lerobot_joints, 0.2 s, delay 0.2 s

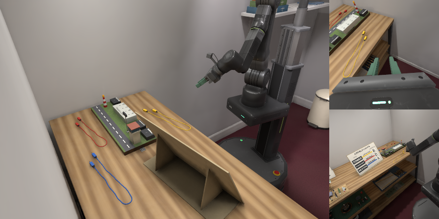R joints -28 12 123 -63 50 -63, 454 1 155, 51 -51 -69, -70 -71 0, 30. Torso joints 364. Base. Camera 1011 1006 690, -28 -81 -52, -94 35 -4
{"j1.pos": -27.7, "j2.pos": 11.5, "j3.pos": 122.8, "j4.pos": -63.5, "j5.pos": 50.2, "j6.pos": -62.5, "grip.pos": 27, "t1.pos": 363.8, "forward.pos": 0.0, "left.pos": 0.0, "turn_left.pos": 0.0}

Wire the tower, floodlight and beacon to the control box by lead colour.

{"j1.pos": -27.7, "j2.pos": 11.5, "j3.pos": 122.8, "j4.pos": -63.5, "j5.pos": 50.2, "j6.pos": -62.5, "grip.pos": 27, "t1.pos": 363.8, "forward.pos": 104.3, "left.pos": -53.5, "turn_left.pos": 4.6}
